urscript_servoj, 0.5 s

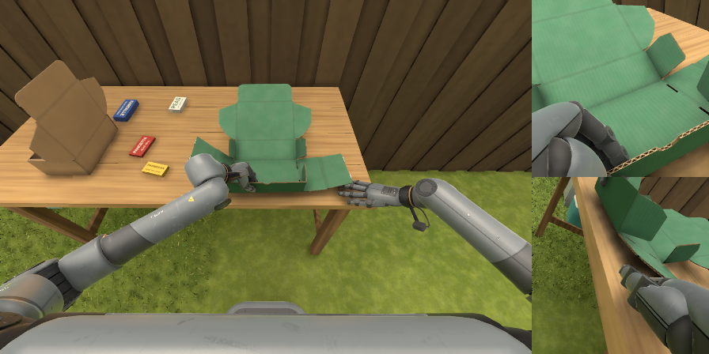R joints -6 62 -15 102 95 -46 -57, 464 -336 -11, 7 12 -99, 57 81 13, 27, tips 58 103 74, 33 140 101, 6 152 101, -22 144 97. L joints 17 41 -47 117 28 -59 66, 498 43 62, -17 -43 -89, -99 8 15, 0, tips 16 -41 122, 24 -55 123, 6 -58 123, -14 -58 120. Torso joints 678. Base. Head 0 54. Camera 125 0 642, 58 0 -81, 0 -100 0
servoj([-0.1008, 1.0750, -0.2668, 1.7821, 1.6549, -0.8113, -0.9926]) # right
rq_move(185) # right
set_thumb([0.058, 0.103, 0.074]) # right
set_index([0.033, 0.140, 0.101]) # right
set_middle([0.006, 0.152, 0.101]) # right
set_ring([-0.022, 0.144, 0.097]) # right
servoj([0.2906, 0.7179, -0.8120, 2.0452, 0.4886, -1.0357, 1.1523]) # left
rq_move(255) # left
set_thumb([0.016, -0.041, 0.122]) # left
set_index([0.024, -0.055, 0.123]) # left
set_middle([0.006, -0.058, 0.123]) # left
set_ring([-0.014, -0.058, 0.120]) # left
set_torso([0.678])
set_base([0.000, 0.000, 0.0000])
set_head([0.0017, 0.9468])

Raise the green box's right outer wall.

servoj([0.1108, 1.0618, -0.2933, 1.7096, 1.7348, -1.0366, -1.0893]) # right
rq_move(183) # right
set_index([0.034, 0.143, 0.097]) # right
set_middle([0.006, 0.153, 0.102]) # right
servoj([0.0988, 0.6696, -0.8503, 2.0078, 0.0841, -0.7937, 1.1830]) # left
set_thumb([0.020, -0.067, 0.109]) # left
set_index([0.023, -0.042, 0.117]) # left
set_middle([0.006, -0.052, 0.121]) # left
set_ring([-0.014, -0.055, 0.119]) # left
set_base([0.000, 0.000, -0.0004])
set_head([-0.0007, 0.9456])
